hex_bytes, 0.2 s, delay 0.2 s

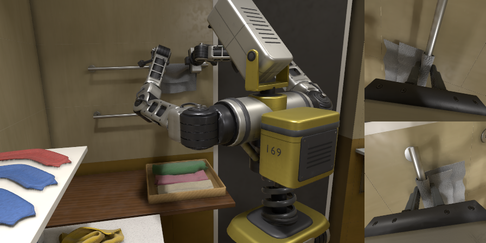R 39 22 1323, -20 26 95, 5 97 -25, 27. L -126 20 1289, -22 26 94, -5 -97 25, 27. Base. Camera 571, -1 23 97, 100 3 0

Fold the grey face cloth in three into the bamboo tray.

8048007DD800800800C1C7FD8057EE800800800AD3800800800
